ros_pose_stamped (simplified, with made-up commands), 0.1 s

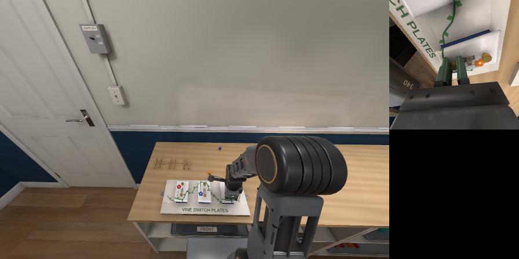R 351 -4 71, 0 0 -100, 99 -16 0, 13. Base. Camera 27 167 731, 80 0 -60, 1 -100 0
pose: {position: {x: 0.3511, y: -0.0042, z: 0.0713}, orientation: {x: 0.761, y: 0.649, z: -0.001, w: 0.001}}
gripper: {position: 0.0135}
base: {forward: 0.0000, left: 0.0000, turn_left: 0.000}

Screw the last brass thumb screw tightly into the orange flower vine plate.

pose: {position: {x: 0.3511, y: -0.0042, z: 0.0702}, orientation: {x: 0.901, y: 0.433, z: -0.001, w: 0.001}}
gripper: {position: 0.0000}
